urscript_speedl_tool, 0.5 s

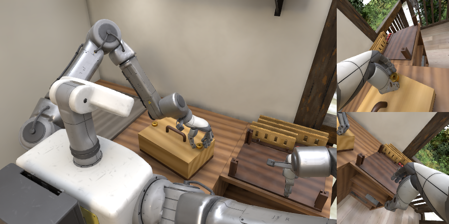R 377 690 579, 0 100 0, 41 0 91, 70, tips 12 8 134, 25 94 136, 6 94 135, -11 94 131. L 118 739 823, 0 100 -1, -98 0 -21, 32, tips 15 -27 134, 25 -75 135, 6 -75 135, -11 -74 131. Base. Camera 866, -1 57 82, 100 2 0

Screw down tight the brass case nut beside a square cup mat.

speedl(in_tool([-0.001, 0.000, 0.000, 0.00, 0.00, 0.00]), a=5) # right
rq_move(83) # right
set_thumb([0.000, 0.000, 0.000]) # right
set_index([0.000, 0.000, 0.000]) # right
set_middle([0.000, 0.000, 0.000]) # right
set_ring([0.000, 0.000, 0.000]) # right
speedl(in_tool([-0.002, 0.000, 0.001, 0.00, 0.00, -1.85]), a=5) # left
rq_move(180) # left
set_thumb([0.000, 0.000, 0.000]) # left
set_index([0.000, 0.000, 0.000]) # left
set_middle([0.000, 0.000, 0.000]) # left
set_ring([0.000, 0.000, 0.000]) # left
set_base([0.000, 0.000, 0.000])
